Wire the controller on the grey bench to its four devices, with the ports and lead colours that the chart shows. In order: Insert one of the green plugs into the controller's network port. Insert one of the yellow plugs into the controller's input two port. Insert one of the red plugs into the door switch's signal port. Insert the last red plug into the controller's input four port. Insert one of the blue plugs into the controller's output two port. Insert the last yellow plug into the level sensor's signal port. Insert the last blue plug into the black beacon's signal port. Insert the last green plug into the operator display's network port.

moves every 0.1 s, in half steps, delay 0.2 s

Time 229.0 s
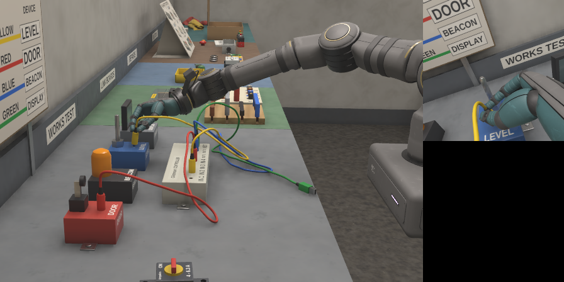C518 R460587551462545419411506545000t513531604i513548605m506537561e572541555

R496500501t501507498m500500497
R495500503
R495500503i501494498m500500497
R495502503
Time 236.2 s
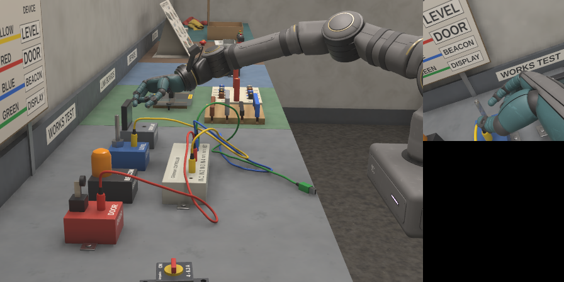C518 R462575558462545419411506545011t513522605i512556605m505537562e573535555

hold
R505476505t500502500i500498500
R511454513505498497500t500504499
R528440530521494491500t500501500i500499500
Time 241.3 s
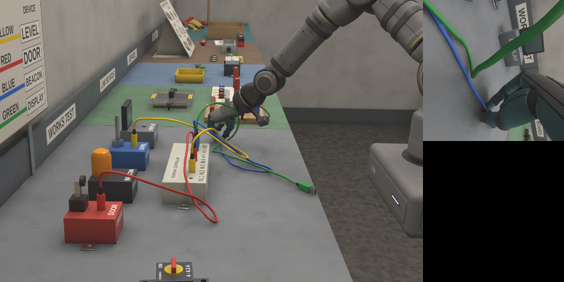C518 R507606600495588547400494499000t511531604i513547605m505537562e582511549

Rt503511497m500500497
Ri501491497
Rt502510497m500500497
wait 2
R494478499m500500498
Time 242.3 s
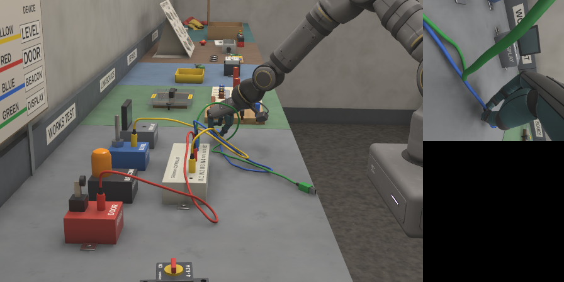C518 R505600599494589546400492501000t511532604i514547605m505537555e584507548

R423394444468532554500m500500501
R414414429465532557500
R415430419463530557500t501506498
R421440410461530556500t501507498i500494498
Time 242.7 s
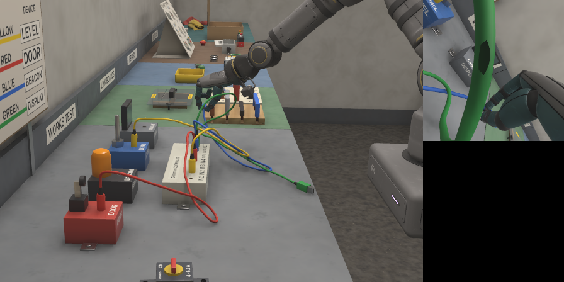C518 R493581590475591534408466522000t512531604i514547605m505537555e585501541

R429444402459528556500i501493497
R441450389456528553500t502508498i501492497m500500499
R452456379452528552500t503510497i502491497m500501498
R459466368451528550500t503509497i501493498
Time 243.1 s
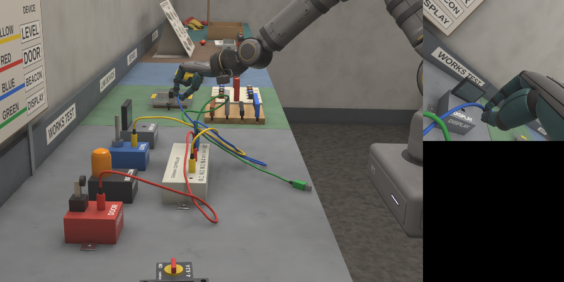C518 R479571574450584519429447546000t511531604i514546605m505537555e581498535

R462476363447528547500t503506499i500497499m500500499
R463488359446528542500t503505499m500499501
R465498357443528539500m500499502
R463508357442530535500
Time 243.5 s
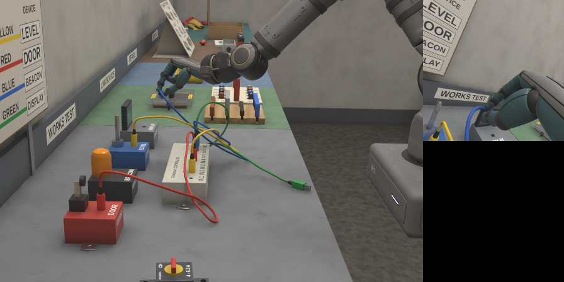C518 R472566551430571506453448572000t511531605i514547605m505538554e578497529

R463518357440530533500
R461530358441534529500
R461542365440536524500t501504499i501496499
R462558379444540519500t500500501i500501501m500500507e420580466
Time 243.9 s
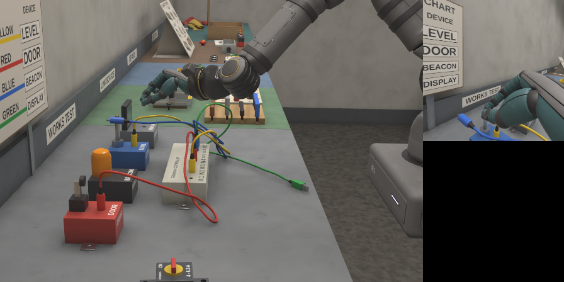C518 R465568527417556498477470592000t513534604i514545604m505537555e568502524

R475548420460528511500t500503501i500498501
R487532460480516505500i500497500
Rt500505498i500495498
Rt500508497i501492497m500500498
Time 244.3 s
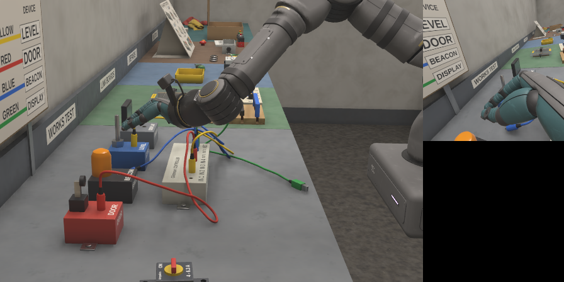C518 R460575511412548500496493600000t513535605i514545606m505537562e558512519

Rt501506498i501494498
R500498506499500496500i501495499
R502494523500498484500t501499500i500501500
R505492545498498468500t500491500i499509500m500500502
R508494568498494450500t500486500i499513500
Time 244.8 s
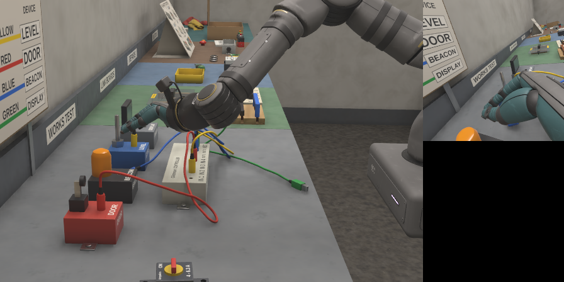C518 R460576511413549500496494600000t512535605i514544606m505537560e558512520

R506502582497494437500i499512499m500500502
R503512587499492430500
R502520585499494430500
R501526572500494442500
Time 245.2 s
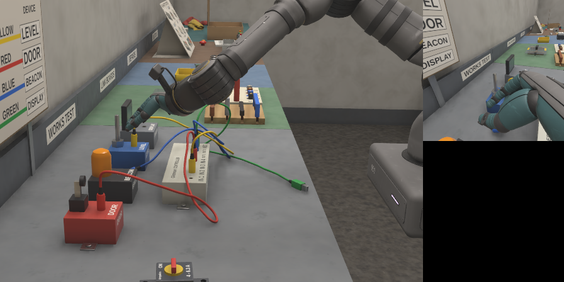C518 R462576522430571497493496600010t512523605i513555605m505537562e562509525

R501524556500496459500
R502516533
R502508517500498490500
R501502504
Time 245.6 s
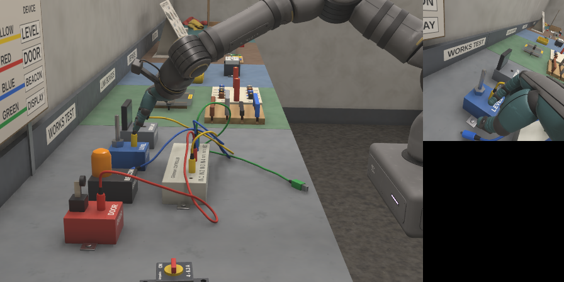C518 R463581534456590495489500599013t513521605i513557605m505537562e560514528

hold
hold
R495520497500502498500
R492544492501502496500
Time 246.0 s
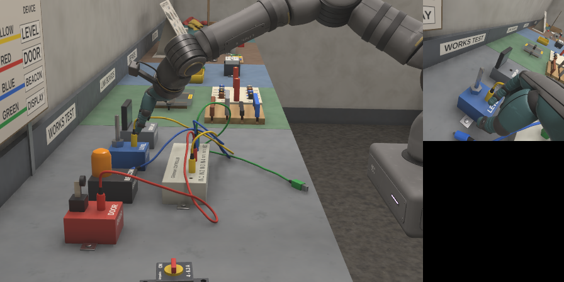C518 R463581535458591495488500599013t513521605i513557605m505537562e560514528

R485576484502504492500
R482594479501504488500
R482590481500504490500
R487574486502502492500
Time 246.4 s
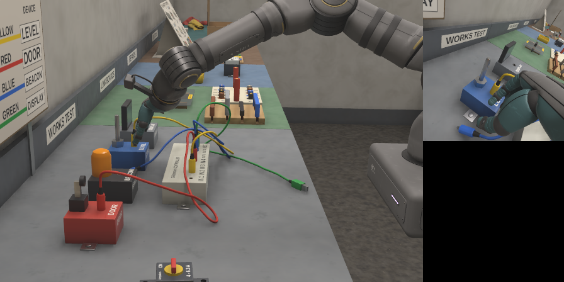C518 R461592533462592496490500600013t513521605i513557605m505537562e555521525

R491554494501502496500
R494542499
R496528499
hold
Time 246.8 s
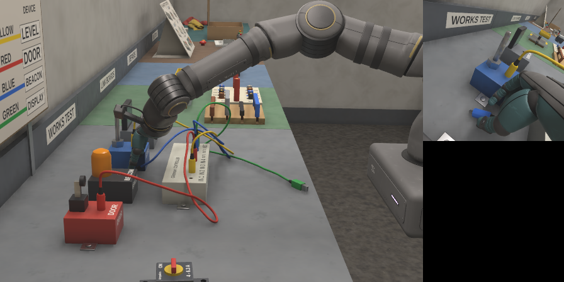C518 R459603531465594497492500600013t513521605i513557605m505537562e551530522

hold
hold
Rt500505499i500498500
R502498500t500507499i500496500
Rt500506500i500496500
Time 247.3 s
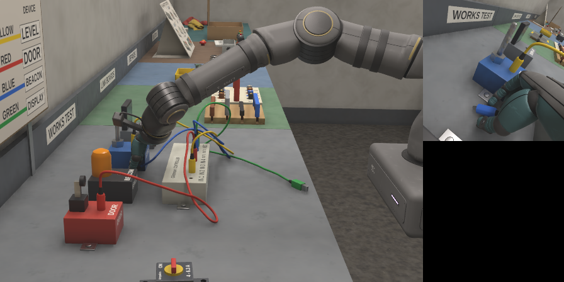C518 R459605531465594497492500600013t513521605i513557605m505537562e550531522

Rt500504500i500496500
R501500502t500503500i500496500
Rt500504500i500496500
Rt500503499i500496499
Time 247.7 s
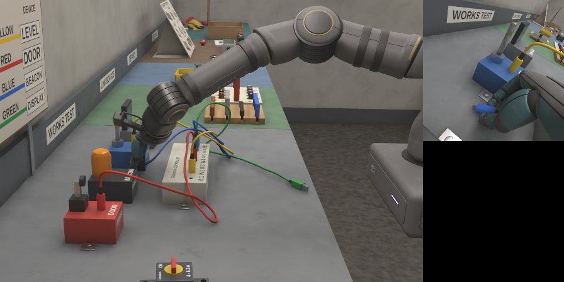C518 R459604531465594497492500600005t513528605i513553605m505537562e551531522

Rt501513495i502488495m500500498
Rt503521491i504479491m500500497
Rt503524489i504478489
Ri504478490m500500497
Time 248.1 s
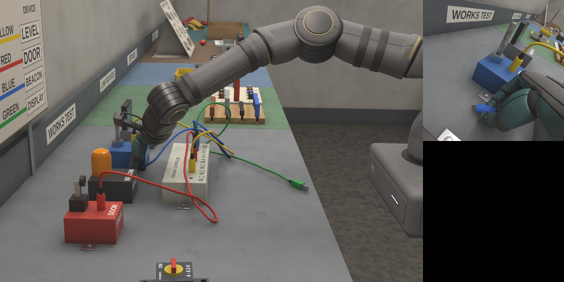C518 R459605531465594497492500600002t513529604i513551605m506537561e551531522

Rt502517494i503484494
Rt501509497i500490497m500500497
R500498500
Rm500500497
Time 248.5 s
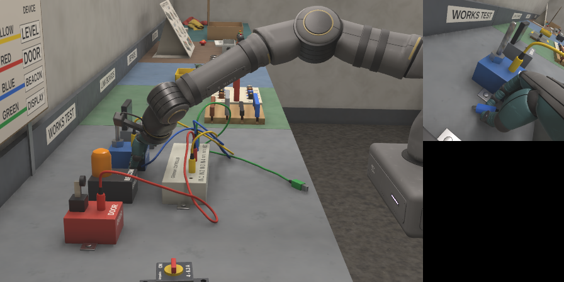C518 R459605531465594497492500600001t513530604i515551605m506537558e551531522

hold
hold
R502474499m500500498
R505448497500498500500
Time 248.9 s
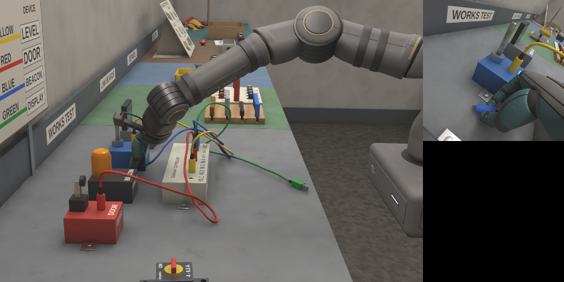C518 R459605531465594497492500600002t513530604i513551605m506537555e551531522

R507420496501488494500
R508412492503476486500
R505420487506458477500e520462517
R501436486508446469500
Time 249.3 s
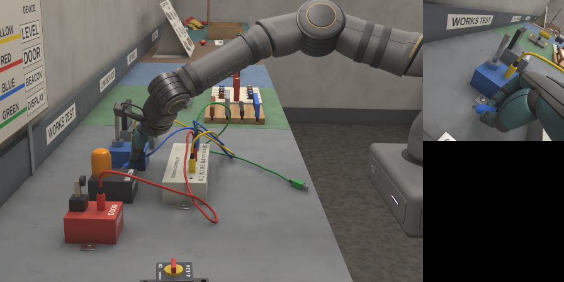C518 R460596530467594496488500599002t513530604i513551605m506537553e553524523

R500452484511438466500
R500458484514438467500
R501464480518436469500
R502466476522436470500
